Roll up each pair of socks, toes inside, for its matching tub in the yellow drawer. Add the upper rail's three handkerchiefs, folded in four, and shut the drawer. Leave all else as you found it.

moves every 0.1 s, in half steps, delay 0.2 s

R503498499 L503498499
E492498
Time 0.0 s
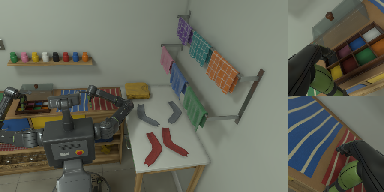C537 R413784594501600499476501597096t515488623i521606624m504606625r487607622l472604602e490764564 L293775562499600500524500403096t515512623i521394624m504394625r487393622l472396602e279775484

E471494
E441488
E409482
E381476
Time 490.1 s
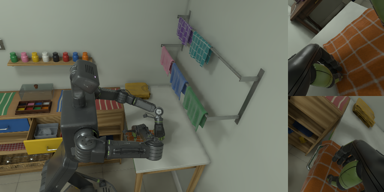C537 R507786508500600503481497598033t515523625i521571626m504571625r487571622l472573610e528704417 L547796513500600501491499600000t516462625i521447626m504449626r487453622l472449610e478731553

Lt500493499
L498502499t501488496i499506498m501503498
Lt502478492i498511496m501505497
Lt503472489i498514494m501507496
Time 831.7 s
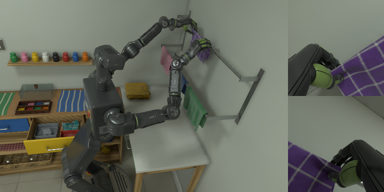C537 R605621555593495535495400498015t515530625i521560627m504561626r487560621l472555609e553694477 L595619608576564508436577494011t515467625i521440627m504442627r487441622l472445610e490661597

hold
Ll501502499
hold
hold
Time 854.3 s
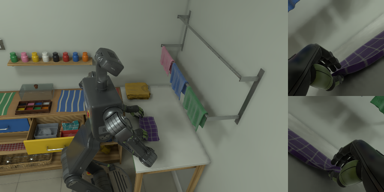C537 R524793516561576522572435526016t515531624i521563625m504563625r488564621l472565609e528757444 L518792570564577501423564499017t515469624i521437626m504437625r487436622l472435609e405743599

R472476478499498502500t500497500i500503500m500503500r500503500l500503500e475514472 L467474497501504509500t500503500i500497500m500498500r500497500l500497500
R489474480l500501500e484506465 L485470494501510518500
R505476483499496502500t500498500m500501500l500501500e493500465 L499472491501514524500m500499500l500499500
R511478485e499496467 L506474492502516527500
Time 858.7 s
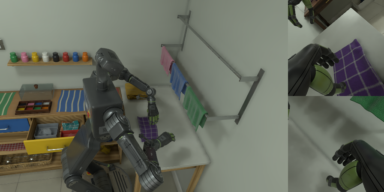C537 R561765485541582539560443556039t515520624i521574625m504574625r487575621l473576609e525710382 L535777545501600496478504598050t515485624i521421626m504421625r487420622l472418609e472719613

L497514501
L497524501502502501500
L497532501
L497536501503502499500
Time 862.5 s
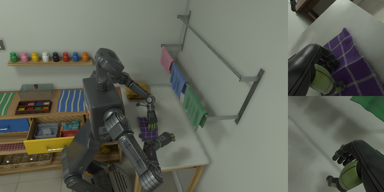C537 R561765485541582539560443556039t515520624i521574625m504574625r487575621l473576609e525710382 L535796545500600500481500598038t515482624i521429626m504429625r487430622l473428609e474727609

Lt500494500i500506500m500505500r500506500l500505500
Lt500494500i500506500m500505500r500506500l500505500
Lt500493500i500507500m500505500r500506500l500505500
Lt500493500i500507500m500505500r500506500l500505500
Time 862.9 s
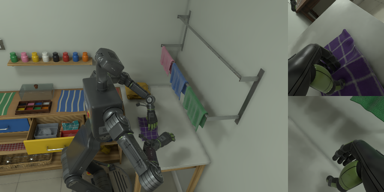C537 R561765485541582539560443556039t515520624i521574625m504574625r487575621l473576609e525710382 L535796545500600500481500598027t515478625i521435626m504436625r487438622l473434609e474727609

Lt500493500i500507500m500505500r500506500l500505500
Lt500493499i500508499m500505500r500506500l500505500
L497504503t500492499i500509499m500505500r500506500l500505500
Lt500493500i500508499m500505500r500506499l500505500
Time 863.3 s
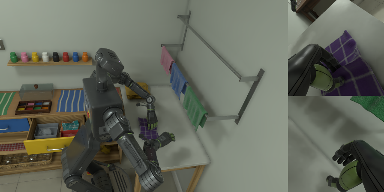C537 R561765485541582539560443556039t515520624i521574625m504574625r487575621l473576609e525710382 L535796545500600499481501598014t515471625i521442626m504442626r487446622l473441609e474727609

Li500507498m500505500l500505500
L495504502t500494500m500505500l500505500
Lt500497499i500502499l500504500
L497506503t501487496i499507497m500504498
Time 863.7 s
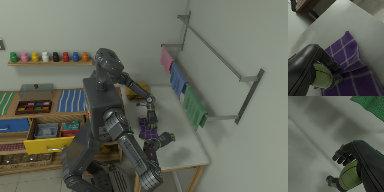C537 R561765485541582539560443556039t515520624i521574625m504574625r487575621l473576609e525710382 L535796545500600499481501598001t515465625i521450625m504448626r487453622l472447609e474727609

Lt502479493i498511496m500505497
Lt503473490i498513494m500507496
L497504503
hold
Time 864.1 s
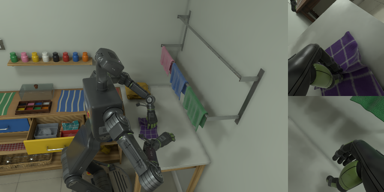C537 R561765485541582539560443556039t515520624i521574625m504574625r487575621l473576609e525710382 L535796545500600499481501598000t514465625i521451625m504450626r487453621l473451609e474727609

Li499516493
Lm502506497
hold
hold
hold
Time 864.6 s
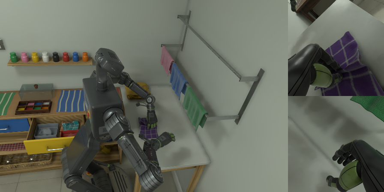C537 R561765485541582539560443556039t515520624i521574625m504574625r487575621l473576609e525710382 L535796545500600500481500598000t514463625i521449626m503450626r487453621l473451609e474727609

hold
L495498502
L497492503
L497484501
L498476499
L497474501
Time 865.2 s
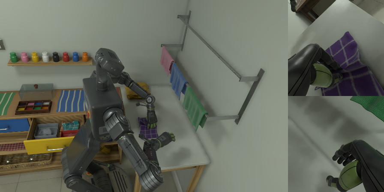C537 R561765485541582539560443556039t515520624i521574625m504574625r487575621l473576609e525710382 L535795545500600500481500598000t514463625i521449626m505450626r487453621l473451609e474727609

L497472501
L500472500
L500474500
L498476499
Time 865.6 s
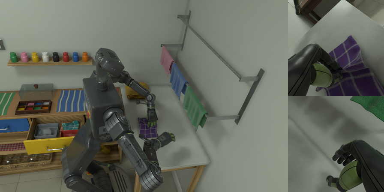C537 R561765485541582539560443556039t515520624i521574625m504574625r487575621l473576609e525710382 L535790545500600500481500598000t514463625i521449626m505450626r487453621l473451609e473725610

L497474501
L497476501
L498478499
L498482499
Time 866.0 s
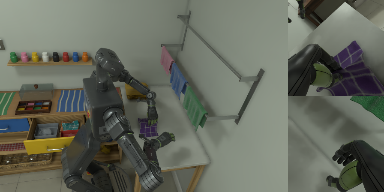C537 R561765485541582539560443556039t515520624i521574625m504574625r487575621l473576609e525710382 L535785545500600500481500598000t514463625i521449626m505450626r487453621l473451609e473723611

L497488501
L497494501
hold
hold
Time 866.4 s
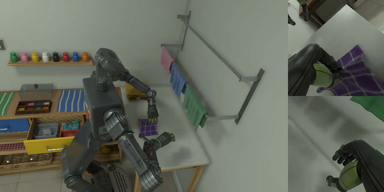C537 R561765485541582539560443556039t515520624i521574625m504574625r487575621l473576609e525710382 L535782545500600500481500598000t514463625i521449626m505450626r487453621l473451609e473721612

L498492499
L498484499
L497476501
L497470501
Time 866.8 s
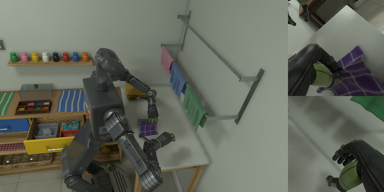C537 R561765485541582539560443556039t515520624i521574625m504574625r487575621l473576609e525710382 L535781545500600500481500598000t514463625i521449626m505450626r487453621l473451609e473721612

L497468501
L497468501
L500468500e505482504
L500468500e505480504
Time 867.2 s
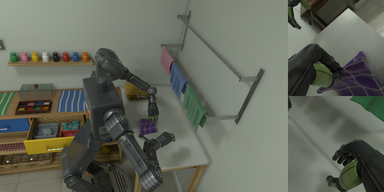C537 R561765485541582539560443556039t515520624i521574625m504574625r487575621l473576609e525710382 L535775545500600500481500598000t514463625i521449626m505450626r487453621l473451609e473719613

L497468501
L497468501
L497470501
L498474499
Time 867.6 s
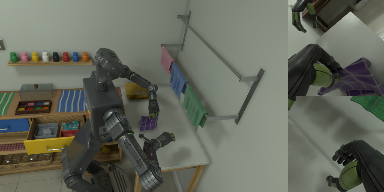C537 R561765485541582539560443556039t515520624i521574625m504574625r487575621l473576609e525710382 L535768545500600500481500598000t514463625i521449626m505450626r487453621l473451609e474715614

L498480499
L498484499
hold
L497496501
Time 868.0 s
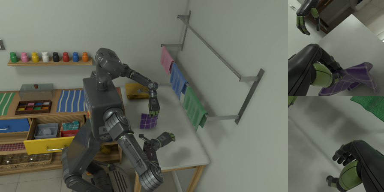C537 R561765485541582539560443556039t515520624i521574625m504574625r487575621l473576609e525710382 L535763545500600500481500598000t514463625i521449626m505450626r487453621l473451609e474713614

hold
hold
hold
hold
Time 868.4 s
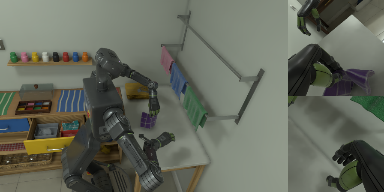C537 R561765485541582539560443556039t515520624i521574625m504574625r487575621l473576609e525710382 L535763545500600500481500598000t514463625i521449626m505450626r487453621l473451609e474712615

hold
hold
hold
hold
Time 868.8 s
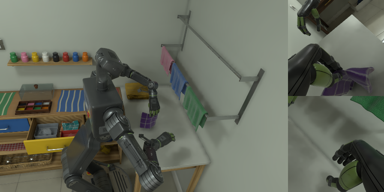C537 R561765485541582539560443556039t515520624i521574625m504574625r487575621l473576609e525710382 L535763545500600500481500598000t514463625i521449626m505450626r487453621l473451609e474712615

hold
hold
hold
hold
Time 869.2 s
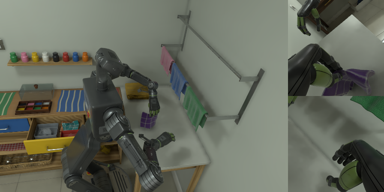C537 R561765485541582539560443556039t515520624i521574625m504574625r487575621l473576609e525710382 L535763545500600500481500598000t514463625i521449626m505450626r487453621l473451609e474712615

hold
hold
hold
hold
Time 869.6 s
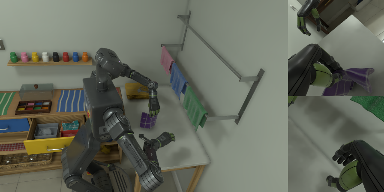C537 R561765485541582539560443556039t515520624i521574625m504574625r487575621l473576609e525710382 L535763545500600500481500598000t514463625i521449626m505450626r487453621l473451609e474712615

hold
hold
hold
hold
